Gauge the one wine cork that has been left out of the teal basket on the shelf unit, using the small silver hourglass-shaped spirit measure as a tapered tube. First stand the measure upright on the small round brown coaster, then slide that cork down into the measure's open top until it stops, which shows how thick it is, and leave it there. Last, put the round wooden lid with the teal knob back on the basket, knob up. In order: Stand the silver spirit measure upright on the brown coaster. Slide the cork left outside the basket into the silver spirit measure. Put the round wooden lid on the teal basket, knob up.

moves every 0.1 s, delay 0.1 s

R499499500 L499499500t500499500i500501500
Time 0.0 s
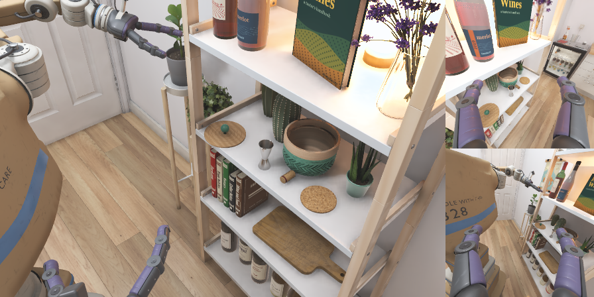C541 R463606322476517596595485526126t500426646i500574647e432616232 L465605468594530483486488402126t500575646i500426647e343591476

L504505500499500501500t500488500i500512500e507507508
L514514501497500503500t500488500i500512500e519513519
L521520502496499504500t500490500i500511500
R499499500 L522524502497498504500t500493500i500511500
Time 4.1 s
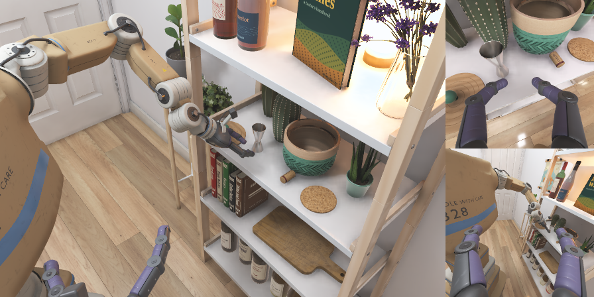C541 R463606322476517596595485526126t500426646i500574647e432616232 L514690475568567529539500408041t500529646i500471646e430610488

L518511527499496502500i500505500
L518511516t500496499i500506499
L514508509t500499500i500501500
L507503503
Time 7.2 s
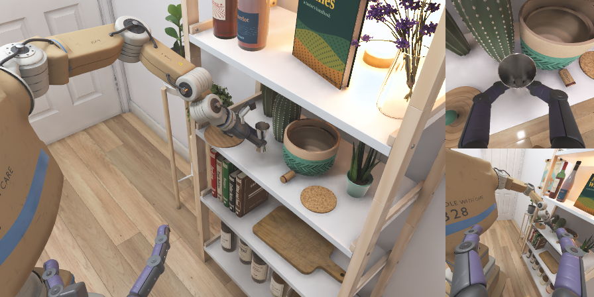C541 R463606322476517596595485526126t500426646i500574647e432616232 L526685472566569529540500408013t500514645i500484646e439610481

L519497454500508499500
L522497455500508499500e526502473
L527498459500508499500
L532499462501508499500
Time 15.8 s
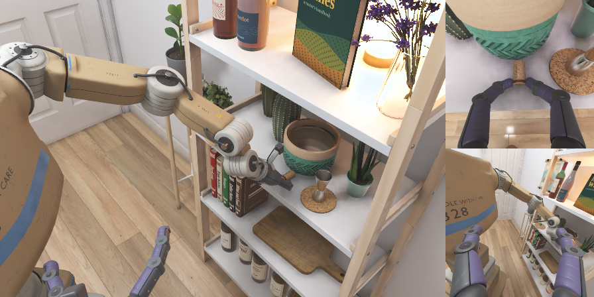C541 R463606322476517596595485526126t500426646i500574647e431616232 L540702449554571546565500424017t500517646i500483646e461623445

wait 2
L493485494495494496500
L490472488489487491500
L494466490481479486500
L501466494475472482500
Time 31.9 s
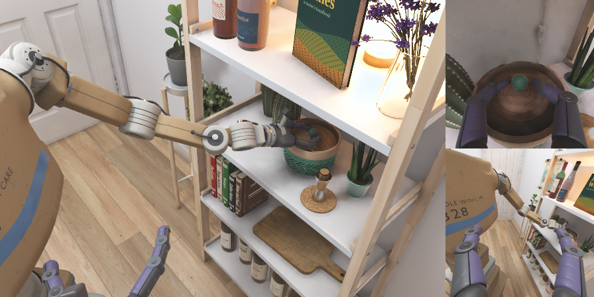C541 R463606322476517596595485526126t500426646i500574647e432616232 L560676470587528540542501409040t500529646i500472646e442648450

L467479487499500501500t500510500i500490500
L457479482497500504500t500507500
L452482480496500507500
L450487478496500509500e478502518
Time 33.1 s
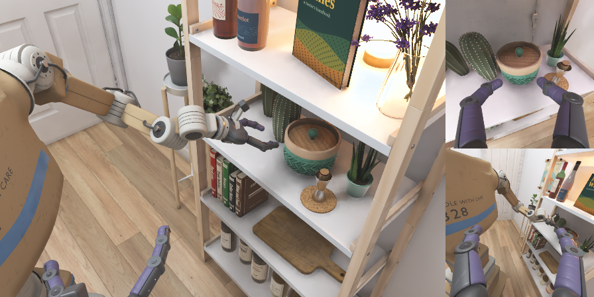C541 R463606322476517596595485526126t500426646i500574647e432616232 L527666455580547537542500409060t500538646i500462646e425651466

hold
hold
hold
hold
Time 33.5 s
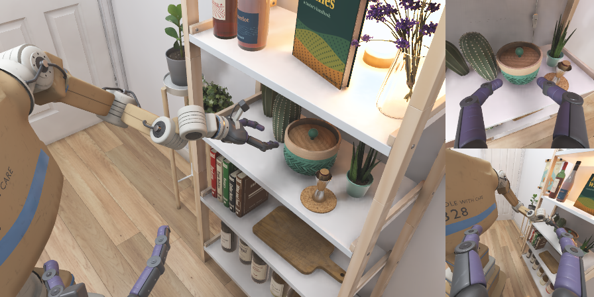C541 R463606322476517596595485526126t500426646i500574647e432616232 L527666455580547537542500409060t500538646i500462646e425651466

hold
hold
hold
hold
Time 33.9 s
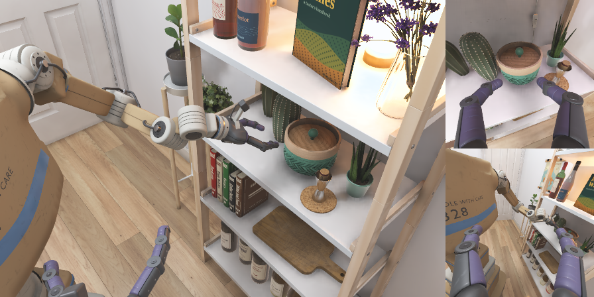C541 R463606322476517596595485526126t500426646i500574647e432616232 L527666455580547537542500409060t500538646i500462646e425651466

hold
hold
hold
hold
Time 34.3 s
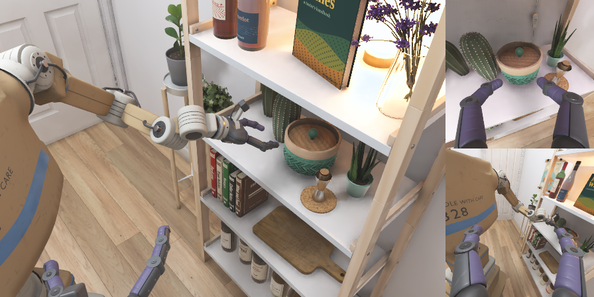C541 R463606322476517596595485526126t500426646i500574647e432616232 L527666455580547537542500409060t500538646i500462646e425651466

done
